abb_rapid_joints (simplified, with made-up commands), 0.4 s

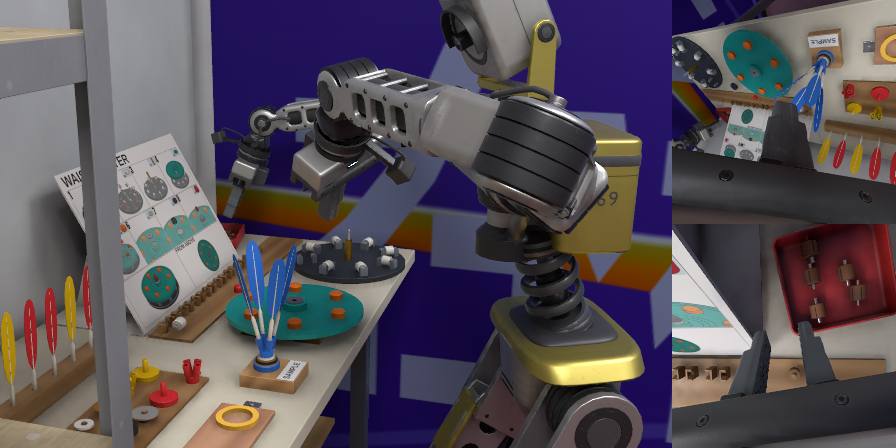R joints 88 84 -98 72 -86 58 -2, 449 -612 100, 37 -7 -93, -19 -98 0, 27. L joints 128 63 -105 132 -54 59 -164, 310 99 291, 6 -57 -82, 77 55 -33, 0. Torso joints 394. Base. Camera 416 1164 582, -10 -95 -28, -99 11 1
T_ROB_R: MoveAbsJ [87.7,84.0,-98.3,71.5,-85.7,58.0,-2.4], v10, fine, tool0;
T_ROB_R: g_MoveTo 27.3;
T_ROB_L: MoveAbsJ [128.3,62.6,-105.1,132.4,-53.7,59.3,-163.9], v10, fine, tool0;
T_ROB_L: g_MoveTo 0.0;
Set_torso [394.4];
Set_base [0.0,0.0,0.0];

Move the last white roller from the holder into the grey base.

T_ROB_R: MoveAbsJ [88.4,84.0,-95.2,92.7,-95.6,68.5,22.7], v300, fine, tool0;
T_ROB_R: g_MoveTo 30.3;
